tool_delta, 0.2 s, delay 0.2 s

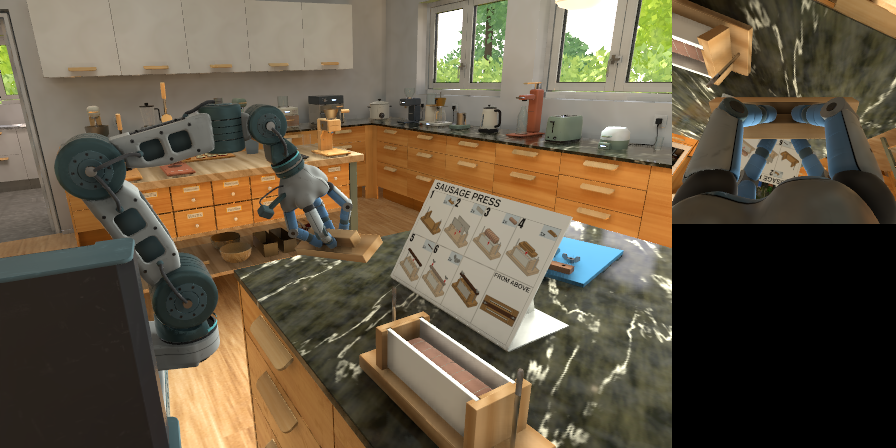R -24 313 871, 42 89 18, -7 -17 98, 35, tips 0 -27 156, 27 0 156, 0 27 156, -27 0 157. Base. Camera 553, -1 32 95, 100 3 0

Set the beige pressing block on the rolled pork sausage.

R493493498500500501485t500519491i471496484m497471483r532496482 B500500500
